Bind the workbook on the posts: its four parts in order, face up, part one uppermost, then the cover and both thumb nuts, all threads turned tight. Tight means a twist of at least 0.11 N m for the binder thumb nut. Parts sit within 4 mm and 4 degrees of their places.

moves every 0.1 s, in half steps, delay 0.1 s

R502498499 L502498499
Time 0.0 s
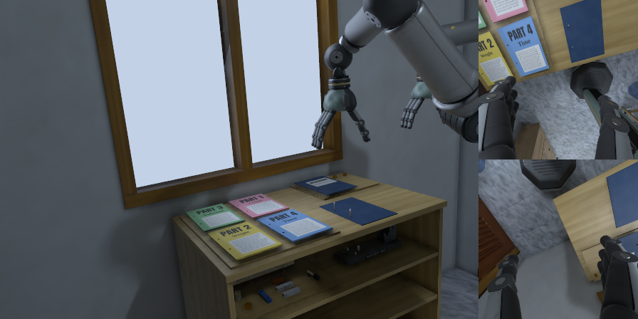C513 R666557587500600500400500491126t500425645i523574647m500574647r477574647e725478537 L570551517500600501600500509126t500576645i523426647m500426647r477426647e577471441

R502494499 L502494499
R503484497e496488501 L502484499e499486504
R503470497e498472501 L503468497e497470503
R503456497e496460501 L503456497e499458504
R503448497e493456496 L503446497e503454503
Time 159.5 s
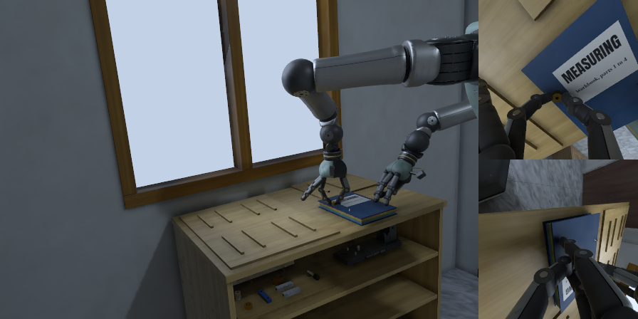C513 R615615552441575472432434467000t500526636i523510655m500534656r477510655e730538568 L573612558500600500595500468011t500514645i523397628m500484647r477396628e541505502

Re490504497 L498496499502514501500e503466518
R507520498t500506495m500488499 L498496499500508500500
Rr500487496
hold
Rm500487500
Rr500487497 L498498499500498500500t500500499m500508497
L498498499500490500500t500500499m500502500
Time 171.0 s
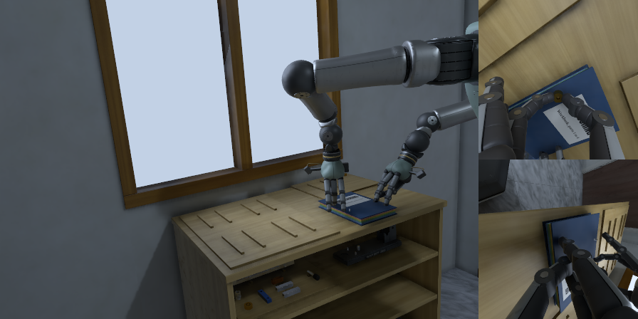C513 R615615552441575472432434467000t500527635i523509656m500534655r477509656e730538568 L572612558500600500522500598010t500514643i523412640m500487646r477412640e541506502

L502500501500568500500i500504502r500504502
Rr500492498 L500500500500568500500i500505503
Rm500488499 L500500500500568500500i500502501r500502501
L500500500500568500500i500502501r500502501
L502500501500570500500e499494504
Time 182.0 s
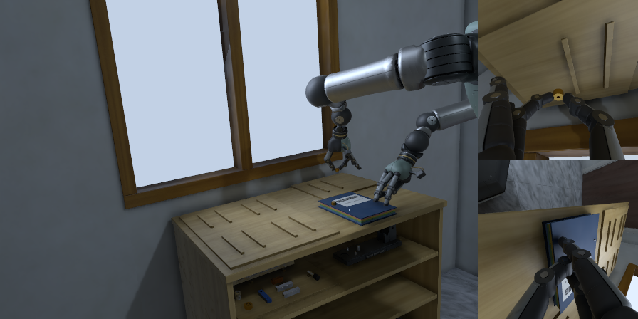C513 R615615551441575472432434467000t500526636i523509655m500534656r477509655e729538568 L590601625500595532400500500013t500516645i523414642m500486646r477421645e559517538

Rt500505496m500488498 L433486406498540499500
L446490405498540499500e444476405
Rm500488499 L455494402498540499500e454476408
L470498400500538500500e462480408
Rt500505495r500490497 L484504396500538500500e470484410
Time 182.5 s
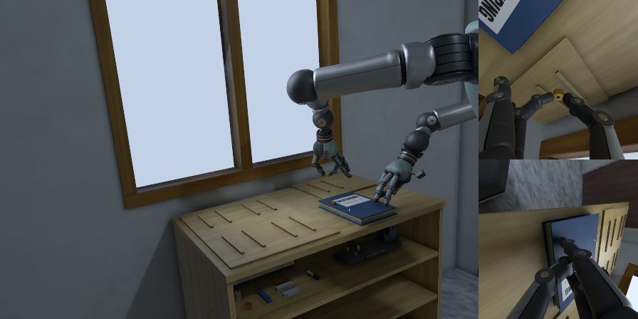C513 R615615551441575472432434467000t500527635i523509655m500534655r477509655e729538568 L577599602510595530406499533013t500516645i523416643m500486646r477421645e546512516

L500508392498540499500e476480416
Ri500487496r500489497 L511510389499540498500
L519512389499538498500
L524516386498538499500
Rr500490498 L524514386500540500500
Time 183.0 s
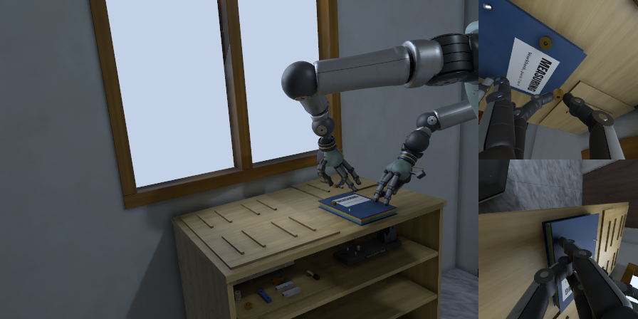C513 R615615551441575472432434467000t500527635i523509655m500534655r477509655e730538568 L579603569521595523427500568013t500516645i523416643m500486646r477421645e539505488

L519512389500540500500
R509510498t500505496 L512510393500538500500
R507496498r500492498 L503508403499534498500
R503482505r500493498 L497504424499528498500
R495470517i500490497r500494498 L497500451500518500500
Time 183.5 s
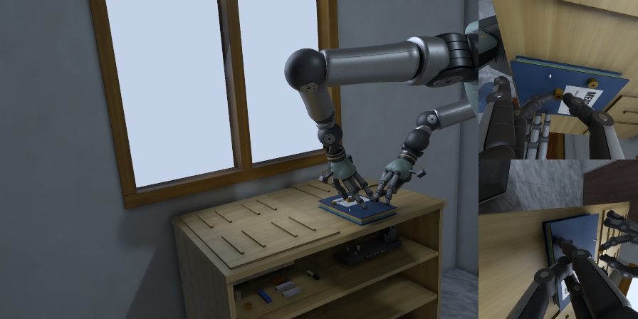C513 R615613552442577473431436467000t500527635i523501653m500534655r477504654e730537568 L582605542528595515453500588013t500516645i523416643m500486646r477421645e540499471

R485472539t500505495i500499500r500500499 L499498473500510500500
R475486557i500509503m500488500r500506501 L501498490
R469496566i500511503r500508502
R466498569i500509503
R469502564
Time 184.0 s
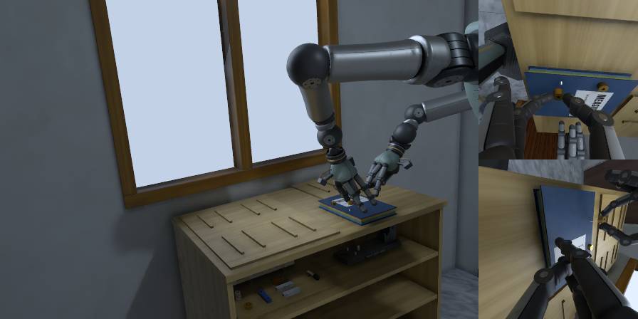C513 R609610565442577472431436467000t500526635i523505654m500534656r477507655e723532569 L581605539528595514457500590013t500516645i523416643m500486646r477421645e541498469

R476506555
R485512537m500488499
R493518517i500501500
R499516504
Rt500506496i500501500
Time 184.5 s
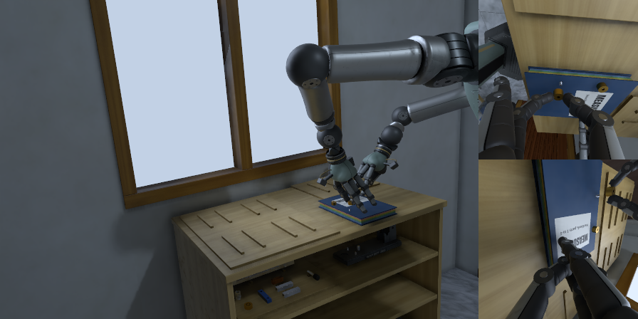C513 R604613576442577472431436467000t500526635i523509656m500534656r477509655e710530565 L581606539528595514457500590013t500516645i523416643m500486646r477421645e541498469

Ri500500499
R503498497
Rt500508493
R503502497t500505496i500501501m500488499
R503508497t500505496
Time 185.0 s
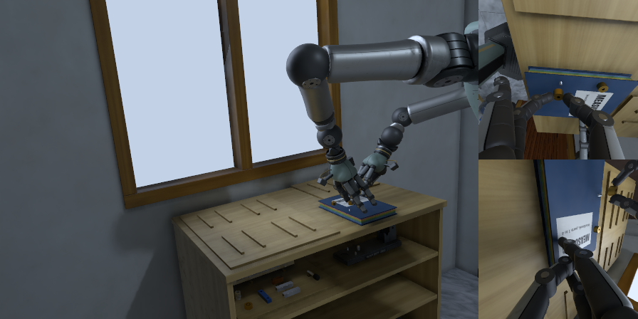C513 R604614576442577473431436467000t500527636i523509655m500535656r477509655e710531565 L581606539528595514457500590013t500516645i523416643m500486646r477421645e541498469

R502508499m500487498
hold
Ri500498499
Rm500488499
Rt500505495 Li500498499r500497498
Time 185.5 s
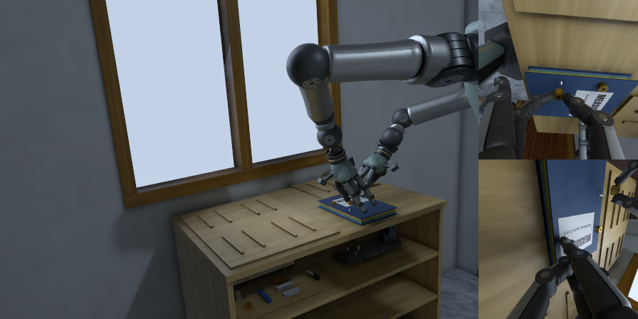C513 R604614576442577473431436467000t500527636i523511656m500534655r477510656e709531564 L581606539528595514457500590013t500516645i523416643m500486646r477421645e541498469

R501504496m500487500 Lr500494497
R501508496i500497499r500498500
R503512497m500487500 Li500498499r500494497
R503514497t500505495 Li500498499r500494497
R501514496r500497499 Lr500494497
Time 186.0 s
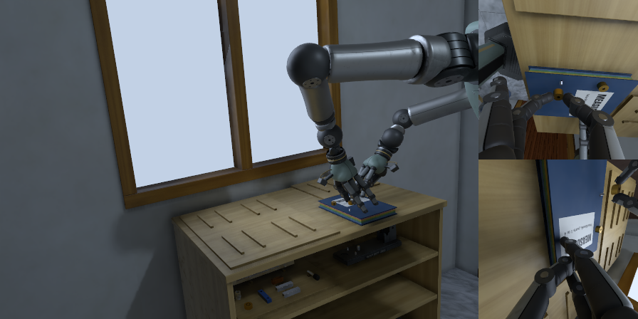C513 R604615577441576473431435467000t500527635i523512656m500535656r477511656e709532564 L581605539528595514457500590013t500516645i523414642m500486646r477415642e541498469

R501514496m500488499 Li500498499r500494496
R501516496 Li500498499r500496497
Ri500495499m500488499 Li500498499
Rm500488499r500495499
Rt500505496
Ri500494499r500494498
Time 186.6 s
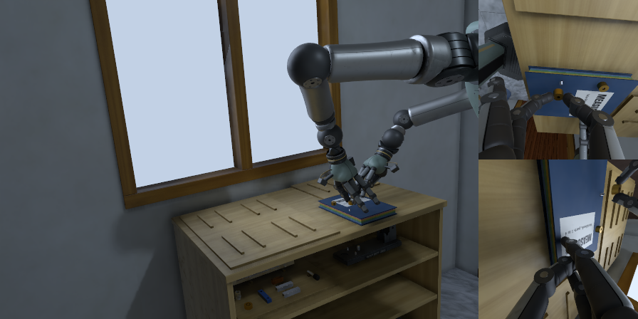C513 R604615577441576473432435467000t500526635i523513656m500534656r477512656e710532564 L581605539528595514457500590013t500516645i523412641m500486646r477407637e541498469

Rr500493498
Rt500506496i500493499
Ri500492499
Ri500490498
Rt500505495i500492498r500493498 L500500500
Ri500493498r500492498
hold
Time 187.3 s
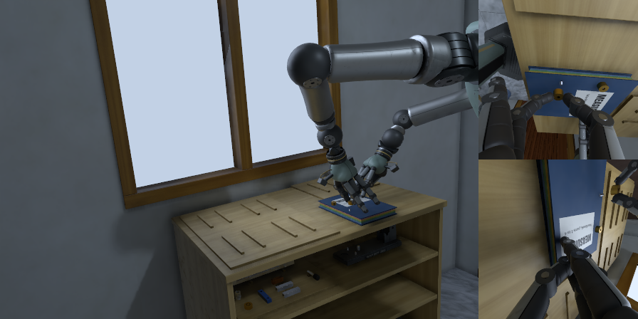C513 R604615577441576472432435467000t500527636i523512656m500534656r477511656e709532564 L581606539528595514457500590013t500516645i523412641m500486646r477407637e541498469

Rt500505495i500491498r500492498 L500498500
Ri500489497r500491498
L500500500
Rr500491498 L498504501
Ri500489497r500491498 L497508503
R503516497i500489497 L497508503
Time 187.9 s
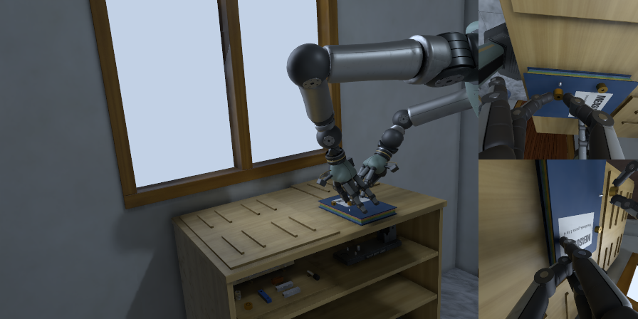C513 R604615576441576472432435467000t500526635i523511656m500534656r477510655e709532564 L581606539528595514457500590013t500516645i523412641m500486646r477407637e541498469

Ri500489497 L498508501
L500510500
Rt500505496i500489497 L500510500
L500508500
Ri500488497r500492498 L502506499
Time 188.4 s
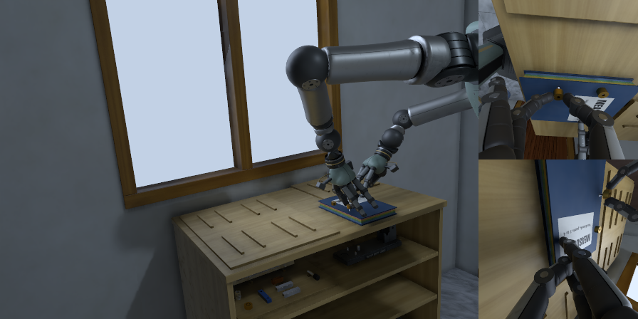C513 R604615576441576472432435467000t500526635i523510656m500534656r477509655e709532564 L580609540528595514457500590013t500516645i523412641m500486646r477407637e540499471

L504506499
Rm500488498 L502504501
Ri500489497 L500504500
Rm500488499 L500504500
Ri500490497 L500504500
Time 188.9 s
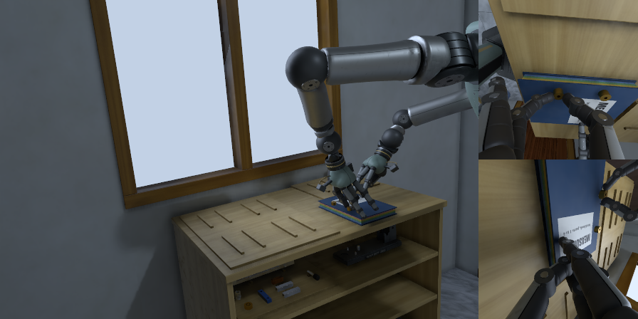C513 R604615576441576472432435467000t500527635i523510656m500534655r477509656e709532564 L580611540528595514457500590012t500516645i523412641m500486646r477407637e540499472

L500498500
Rt500505495
Ri500489496m500488500
hold
hold
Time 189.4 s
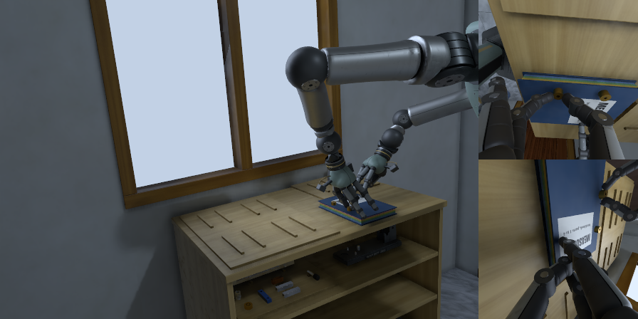C513 R604615576441576472432435467000t500526635i523510655m500534656r477509656e709532564 L580611540528595514457500590012t500515644i523412641m500485646r477407637e540499472

Ri500488496
Ri500487496r500493498 Lt500494498i500498499m500510496r500496497
Rm500488499 L501500498498494499500t500498499i500499499m500504498r500498499
Ri500487496 L501500498496484499500t500501500i500501500m500499500r500501500
Rt500506496i500486496 L502500499484452498500i500501500
L502500499472416496500t500501500i500502501
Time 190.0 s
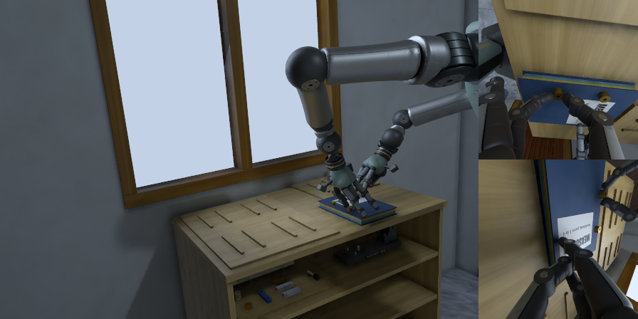C513 R603615576441576473432434467000t500526635i523509655m500534656r477508655e709532564 L580611540528595514452501588014t500516644i523412641m500484647r477405636e540499472

Rr500494498 L502500499468396495500t500501500i500502502m500499500
Rt500505496i500487497 L501500498470392496500t500502500m500498500
L500500500470388496500
Rt500505495i500488497 L502500499472388496500i500498499
Ri500489497 L504498501473388499500i500496497m500499500r500499500
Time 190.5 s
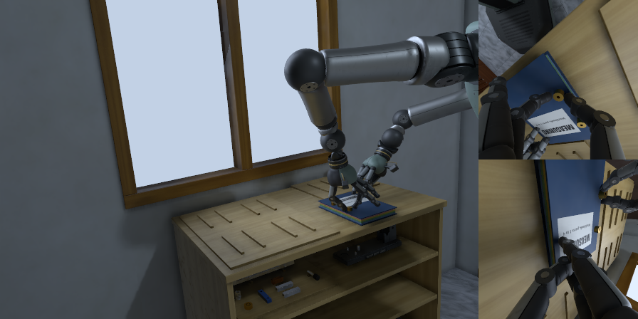C513 R604615576441576472432434467000t500527636i523509656m500534656r477509655e709532564 L580611540520597510402520501018t500519645i523414642m500482647r477408636e540501476

Ri500487496 L502498501475390499500t500501500i500493495r500497499
L502500501477386500500i500491494r500495497
Ri500488496m500488498 L502500501479386500500r500496497
Ri500489497 L502500499481386501500t500501500i500494496r500496497
Rt500505496i500488496 L502500499482388503500i500496497r500496497
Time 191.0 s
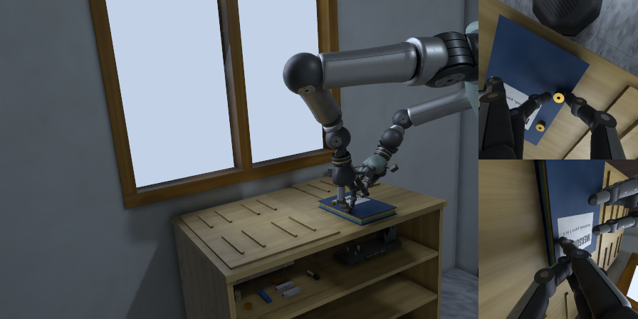C513 R603615576441576472432435467000t500526635i523509656m500534655r477509655e709532564 L581611540514599507444514419020t500520645i523408638m500481647r477403634e539502480

Rt500505496m500488499 L502500501484386504500i500496497
Rr500493498 L502498501486386504500i500495496r500497497
L504500501488386505500i500495496r500497497
Rt500505495m500488500r500493498 L504500501490386505500i500495496r500496497
Rr500492498 L502500501495408505500i500496496
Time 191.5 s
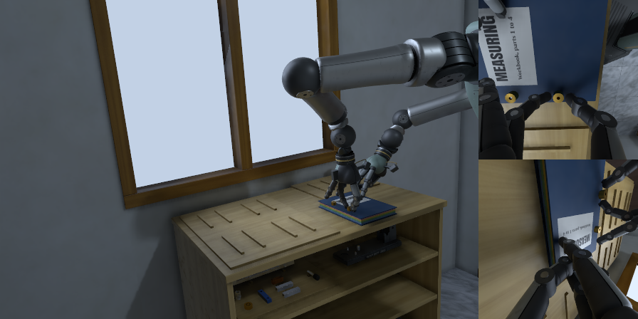C513 R603615576441576472432435467000t500527635i523509655m500534655r477509655e709532564 L581611540506600503544500410021t500520645i523402633m500481647r477401632e539505485

L500498500497450503500i500497497
Li500497497r500499499
Rr500493499
L501500498
hold
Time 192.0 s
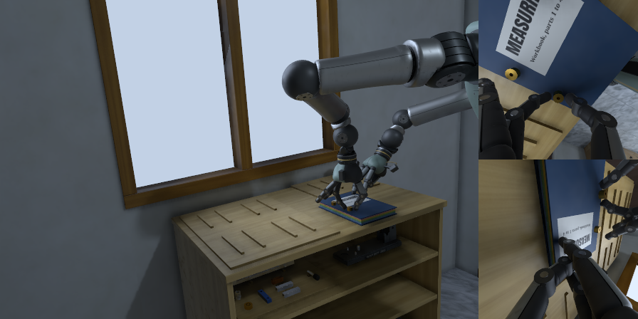C513 R603615576441576472432435467000t500527635i523509655m500534656r477509655e709532564 L581611540503600502577499437021t500520645i523400632m500481647r477397629e539506487

Rt500505496r500495499 Lt500496500i500496496m500505500r500499499
Lt500494500m500511496
Lt500495500m500511496
Rm500488499 Lm500511496
Ri500487497r500494498 Lt500495500m500511496
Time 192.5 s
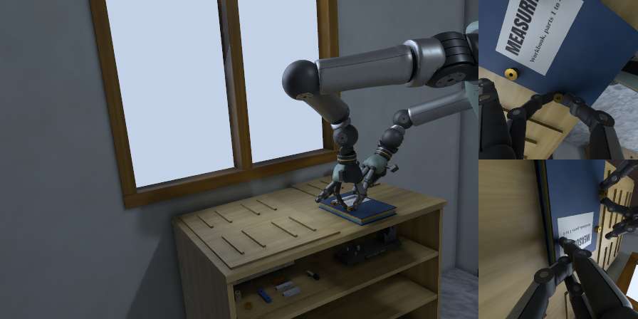C513 R604615576441576473432435467000t500526636i523509655m500534656r477509656e709532564 L581611540503600502577499436013t500517645i523400632m500486646r477397628e539506487

Rr500495498 Lt500493499
Lt500491499
Ri500489497r500496498 Lt500490497
Rr500495498 Lt500489496m500511495
Ri500488497 Lt500489495
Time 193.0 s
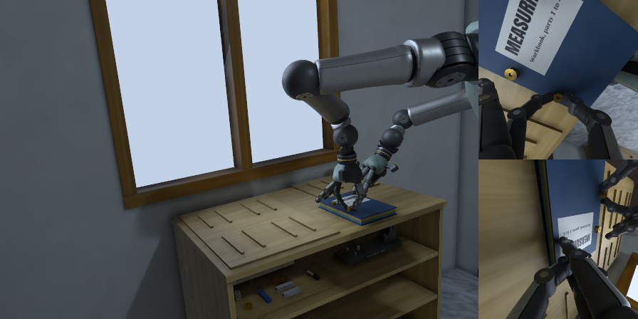C513 R604615576441576472432435467000t500526636i523510656m500534655r477510655e709532564 L581611540503600502577499436012t500515646i523400632m500485646r477396628e539506487

Ri500489497r500493498
Rt500505495i500488496
Rm500488500
Rr500492498 L500498500500502500500
Ri500487495 L500498500502540501500
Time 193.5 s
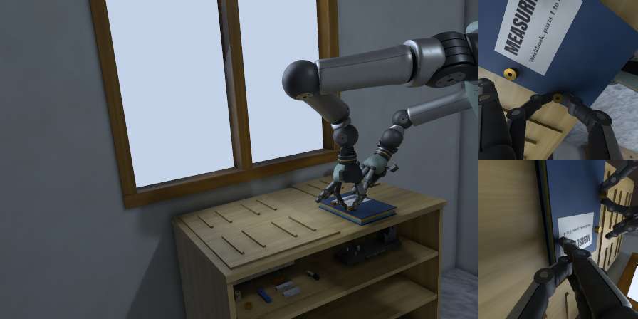C513 R604615576441576472432435467000t500526635i523510656m500534656r477510655e709532564 L581611540503600502577499436011t500514645i523400632m500485646r477396628e539506487

Rt500506495m500488499r500492498 L500500500504588501500
Ri500487496r500492498 L500500500504614501500
Rt500506495r500492498 L500498500503618503500
Ri500488497r500492498 L499498502503620503500
Ri500487496 L499500502502620501500
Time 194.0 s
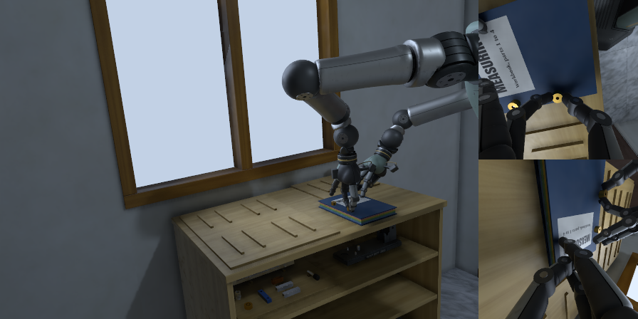C513 R603615576441576472432435467000t500526636i523510655m500534656r477509655e709532564 L581611540502600502490502401011t500514645i523400632m500485646r477396628e539506487

Ri500485496 L499500502502620501500
Rt500506496i500486496 L499498502504620501500
Rm500488498 L499498502504620501500
L499500502504620501500
Rm500488499 L501500502504620501500
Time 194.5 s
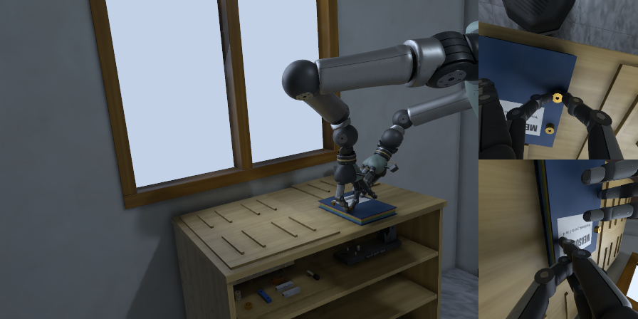C513 R603615576441576472432435467000t500527636i523509655m500534655r477509655e709532564 L580611540502600502410503456011t500514645i523400632m500485646r477396628e539506487

Rt500505495 L502498501504618501500
L502498501502620501500
Rm500487500 L502498501502620501500
Rr500492499 L502498501504618501500
L502498501504620501500
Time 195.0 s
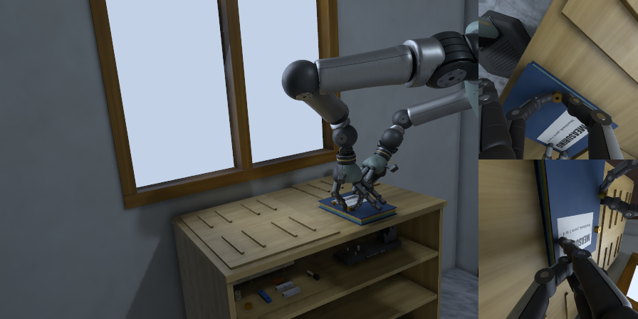C513 R603615576441576472432434467000t500527635i523509655m500535656r477509655e709532564 L580611540503600502421501561012t500514645i523400632m500484646r477396628e539506487

Rr500493498 L502500501504620501500
Rm500488499 L502500501504620501500
L502498501503620503500
Rr500495499 L502498501503620503500
Ri500488496r500496499 L502500499502620501500
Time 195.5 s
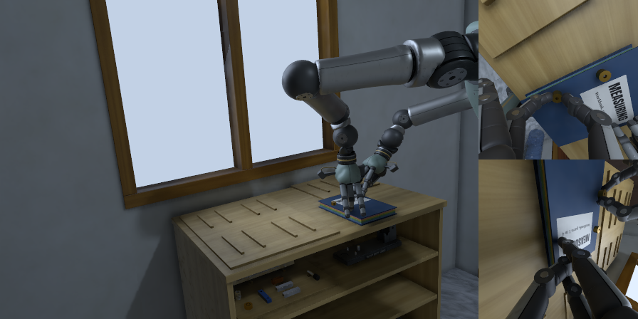C513 R603614576440575472432434467000t500526636i523508655m500534656r477506655e709532564 L581611540502600502520497598012t500514645i523400632m500484646r477396628e539506487

R507518498m500488499 L501500498502622501500
Rt500506496r500496499 L501498498504620501500
Rm500488498r500497499 L501498498504620501500
Ri500489497 L501498498504620501500
Rm500488499r500498498 L500498500504616501500
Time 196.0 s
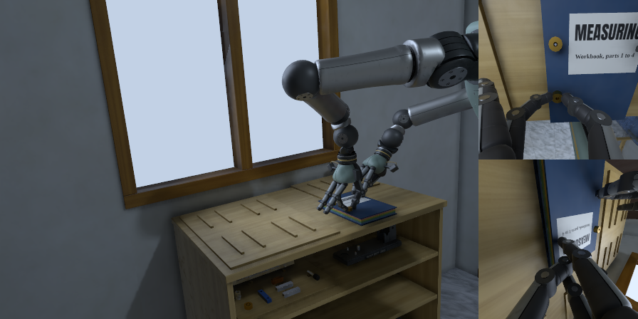C513 R603614576440576473432434467000t500527636i523508655m500534655r477507655e709532564 L581611540503600502597497523011t500514645i523400632m500485646r477396628e539506487

Rm500487499 L500498500502580501500
Rt500504495m500487500r500498498 L500498500500532500500
Rr500497497
Rr500495497
R505514497r500494497
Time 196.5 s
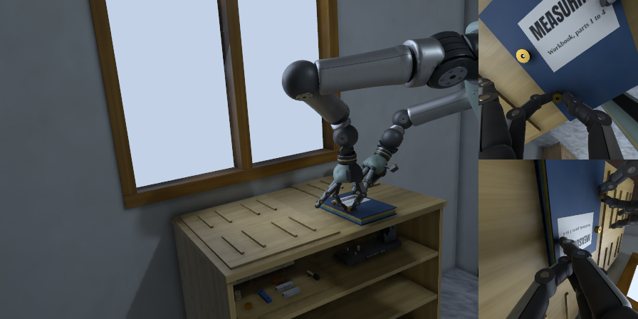C513 R603615576441576472432435467000t500526635i523510656m500534656r477510654e709532564 L581611540503600502597498476011t500514645i523400632m500485646r477396628e539506487

Rr500497499
R505516497m500488499r500496499
Rr500495499
R505516497r500495499
Ri500487496
Rr500495500
Rt500506496r500494500
hold
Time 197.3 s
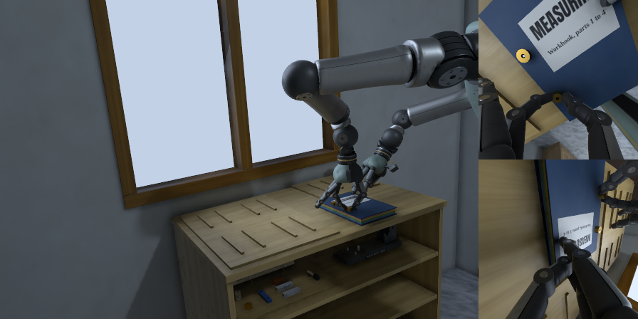C513 R604615576441576472432435467000t500526635i523510656m500534656r477509654e709532564 L581611540503600502597498476011t500514645i523400632m500485646r477396628e539506487

Rr500493499
Rt500505496r500494499
Rt500505495r500495499
Ri500487496
Rr500496499
hold
L498500499
L498500499500496500500t500501500i500497498m500508497
